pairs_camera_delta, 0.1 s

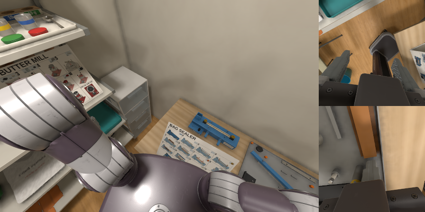R 540 631 616, 0 60 80, -62 63 -47, 0. L -349 119 557, -1 60 80, 96 -21 17, 94. Base. Camera 907, 0 -61 -80

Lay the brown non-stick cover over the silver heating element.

R: position x=+1 y=+8 z=+9 rotation rx=-0.5 ry=+0.4 rz=-0.3 grip=+1 | L: position x=+0 y=+0 z=+0 | base forward=+0 left=+0 turn_left=+0.0
